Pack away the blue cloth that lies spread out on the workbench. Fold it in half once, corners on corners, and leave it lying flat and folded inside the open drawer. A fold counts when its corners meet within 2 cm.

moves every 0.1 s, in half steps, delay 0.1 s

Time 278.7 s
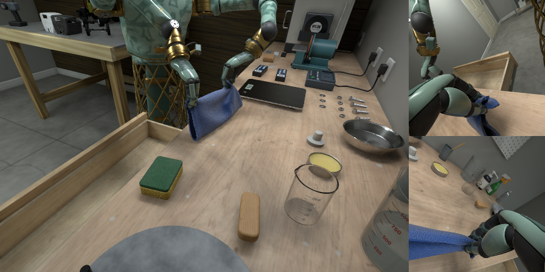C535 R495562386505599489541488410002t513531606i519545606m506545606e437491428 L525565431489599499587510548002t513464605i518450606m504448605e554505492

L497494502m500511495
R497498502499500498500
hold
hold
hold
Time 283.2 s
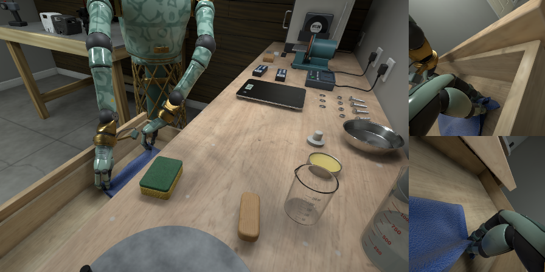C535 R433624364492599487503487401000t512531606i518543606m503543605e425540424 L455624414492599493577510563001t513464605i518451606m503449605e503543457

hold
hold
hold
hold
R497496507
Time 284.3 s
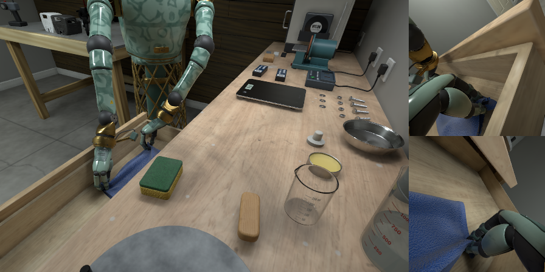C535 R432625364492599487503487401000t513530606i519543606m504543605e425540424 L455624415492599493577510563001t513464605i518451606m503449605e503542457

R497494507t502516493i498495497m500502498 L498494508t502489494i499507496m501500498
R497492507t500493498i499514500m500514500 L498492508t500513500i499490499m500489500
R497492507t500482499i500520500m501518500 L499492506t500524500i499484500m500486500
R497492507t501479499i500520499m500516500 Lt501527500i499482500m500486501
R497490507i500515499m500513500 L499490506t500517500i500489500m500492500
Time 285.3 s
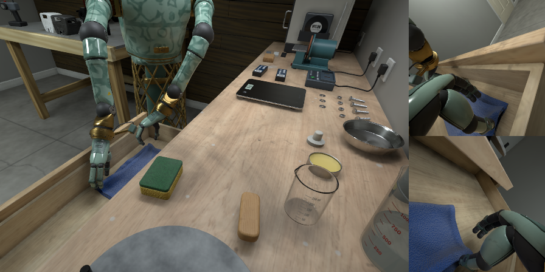C535 R432616364492599487503487401042t512512604i518567605m504567605e424530420 L455616415492599493577510563042t513488605i517434605m503433605e502532452

R499422506 L502422506
R499418506e483426490 L500418507
R499422506 L497422507
R499438506 L498438504
R501456504 L501456504
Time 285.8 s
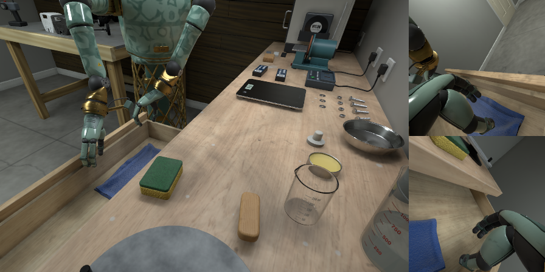C535 R432596364492599487503487401042t513512604i518567605m504567605e419510417 L455596415492599494577510563041t513488605i517434605m504434605e501510449

R499478503 L501476504
R499494503
hold
hold
R501498504
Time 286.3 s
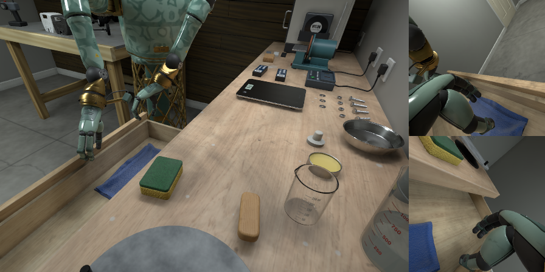C535 R432592364491599487503487401042t513512604i518567605m504567605e419504417 L455591415492599494577510563041t513488605i517434605m504434605e502505450

hold
L501500502
L501502502
hold
hold
hold
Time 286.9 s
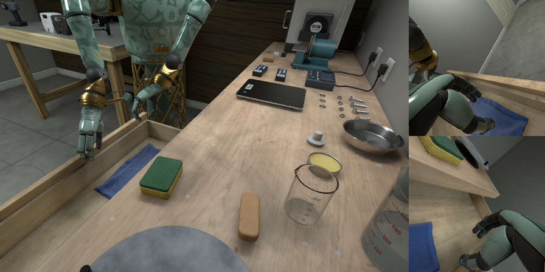C535 R432592364491599487503487401042t513512604i518567605m504567605e419504418 L455592415492599494577510563041t513488605i517434605m504434605e502506449

hold
hold
hold
hold
hold
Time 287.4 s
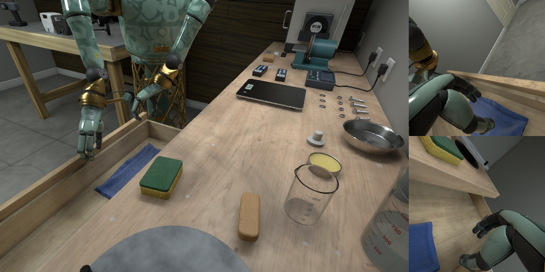C535 R432592364491599487503487401042t513512604i518567605m504567605e419504418 L455592415492599494577510563041t513488605i517434605m504434605e502506449

hold
hold
hold
hold
hold
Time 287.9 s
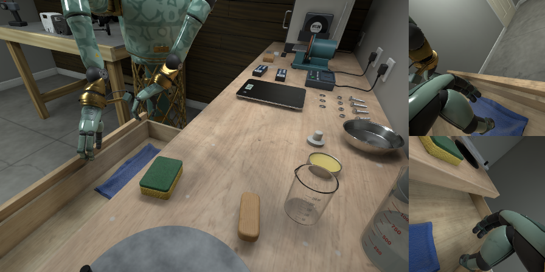C535 R432592364491599487503487401042t513512604i518567605m504567605e419504418 L455592415492599494577510563041t513488605i517434605m504434605e502506449

done
